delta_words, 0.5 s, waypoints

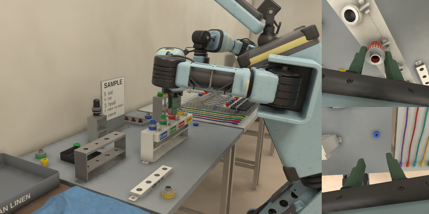R 198 257 1520, 0 100 0, 33 0 94, 44. L 56 343 1249, 0 100 0, 29 0 -96, 37. Base. Camera 501, 1 26 97, 100 -2 0

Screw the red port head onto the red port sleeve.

R down 1 tipaway 0 L down 2 cw 63 close 10
